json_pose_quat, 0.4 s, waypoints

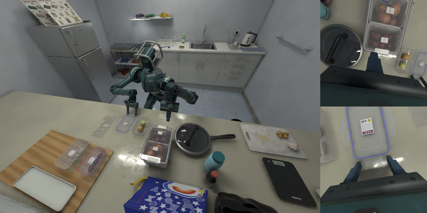R 439 62 865, 47 15 -87, 31 -95 0, 74. L 441 482 1077, 30 10 -95, 33 -94 1, 0. Base. Camera 830 733 1640, -56 -45 -69, -60 80 -4
{"right": {"position": [0.439, 0.062, 0.865], "rotation": [0.040, -0.954, -0.152, -0.254], "gripper": 0.074}, "left": {"position": [0.441, 0.482, 1.077], "rotation": [0.023, -0.973, -0.168, -0.158], "gripper": 0.000}, "base": [0.000, 0.000, 0.000]}

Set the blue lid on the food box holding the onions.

{"right": {"position": [0.441, 0.062, 0.864], "gripper": 0.052}, "left": {"gripper": 0.001}}
